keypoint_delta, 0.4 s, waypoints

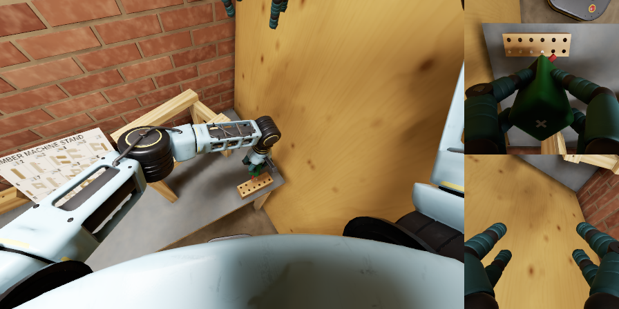R 45 121 404, 23 90 38, -85 -1 53, 78, tips 19 -47 131, 19 47 131, -19 47 131, -19 -47 131. L 97 583 297, 0 100 2, -89 1 -45, 17, tips 19 16 129, 19 -17 129, -19 -17 129, -19 17 129. Base. Camera 1596, 0 86 51, 100 0 0

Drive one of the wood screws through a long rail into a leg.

R500500500496500502504500497t500500500i500500500m500500500r500500500 L500508499513499507486499493t498466479i502549452m502549450r502451450 B500500500
